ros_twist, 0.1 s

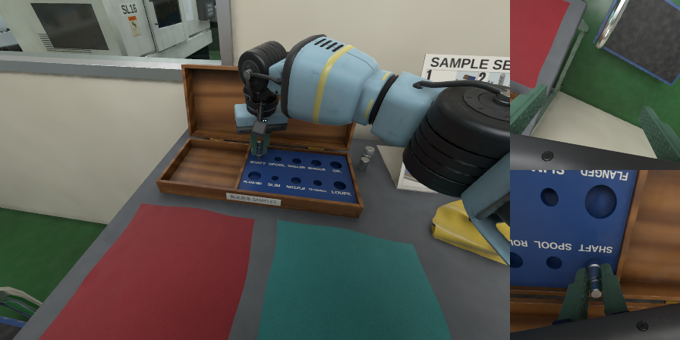R 693 -58 60, 17 1 -98, -7 100 0, 16. L 461 381 249, 0 0 -100, 0 100 0, 110. Base. Head -5 40. Camera 242 -7 372, 76 -7 -64, -9 -100 0

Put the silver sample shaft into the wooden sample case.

right_twist: {linear: {x: 0.000, y: 0.000, z: 0.000}, angular: {x: 0.00, y: 0.00, z: 0.00}}
right_gripper: {position: 0.011}
left_twist: {linear: {x: 0.000, y: 0.000, z: 0.000}, angular: {x: 0.00, y: 0.00, z: 0.00}}
left_gripper: {position: 0.110}
cmd_vel: {linear: {x: 0.000, y: 0.000}, angular: {z: 0.00}}
head: {pan: 0.00, tilt: 0.00}
